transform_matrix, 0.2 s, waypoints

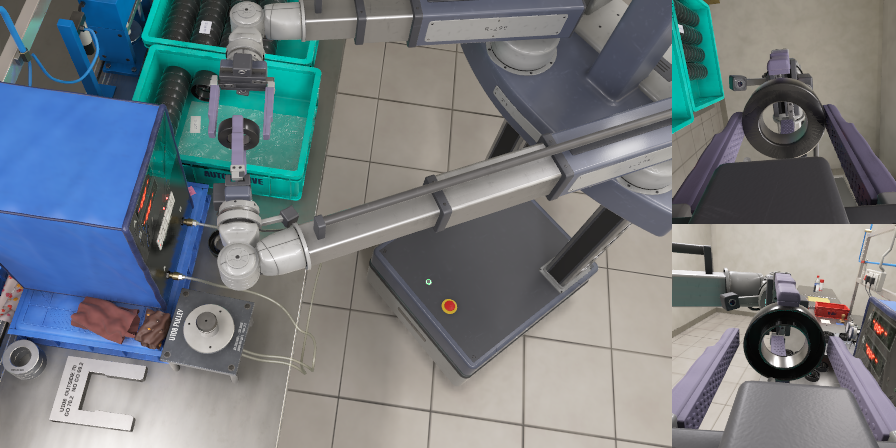R 680 -266 1231, 61 80 0, 80 -61 0, 80. L 687 -256 1231, -55 -83 0, 0 0 100, 70. Camera 989 318 2201, -31 -32 -90, -79 60 6
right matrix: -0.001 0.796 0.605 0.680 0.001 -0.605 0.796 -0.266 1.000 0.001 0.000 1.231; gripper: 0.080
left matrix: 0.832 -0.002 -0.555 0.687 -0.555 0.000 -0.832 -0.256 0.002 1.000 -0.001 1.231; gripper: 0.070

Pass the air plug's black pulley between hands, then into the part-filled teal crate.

right matrix: 0.010 0.795 0.607 0.680 0.003 -0.607 0.795 -0.265 1.000 -0.006 -0.008 1.231; gripper: 0.058
left matrix: 0.831 -0.002 -0.556 0.687 -0.556 -0.002 -0.831 -0.256 0.000 1.000 -0.003 1.231; gripper: 0.058
